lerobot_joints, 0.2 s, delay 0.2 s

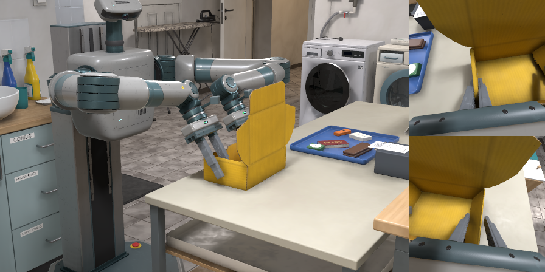R joints 102 33 -102 130 60 -83 100, 590 -108 40, 55 2 -83, 1 -100 -1, 43. L joints 91 33 -92 131 -125 93 -84, 588 112 26, 57 0 -82, -1 -100 -1, 9. Torso joints 531. Base. Camera 1412 -1330 570, -57 78 -28, 81 59 0
{"right_j1.pos": 101.6, "right_j2.pos": 32.9, "right_j3.pos": -101.9, "right_j4.pos": 129.5, "right_j5.pos": 60.0, "right_j6.pos": -83.4, "right_j7.pos": 100.1, "right_grip.pos": 34, "left_j1.pos": 90.8, "left_j2.pos": 33.5, "left_j3.pos": -92.0, "left_j4.pos": 130.5, "left_j5.pos": -125.4, "left_j6.pos": 92.9, "left_j7.pos": -83.9, "left_grip.pos": 7, "t1.pos": 530.8, "forward.pos": 0.0, "left.pos": 0.0, "turn_left.pos": 0.0}

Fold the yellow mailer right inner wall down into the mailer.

{"right_j1.pos": 101.6, "right_j2.pos": 31.9, "right_j3.pos": -102.8, "right_j4.pos": 129.9, "right_j5.pos": 58.6, "right_j6.pos": -85.1, "right_j7.pos": 101.9, "right_grip.pos": 36, "left_j1.pos": 90.7, "left_j2.pos": 33.5, "left_j3.pos": -92.1, "left_j4.pos": 130.6, "left_j5.pos": -125.5, "left_j6.pos": 92.8, "left_j7.pos": -83.9, "left_grip.pos": 0, "t1.pos": 531.5, "forward.pos": 0.0, "left.pos": 0.1, "turn_left.pos": 0.0}
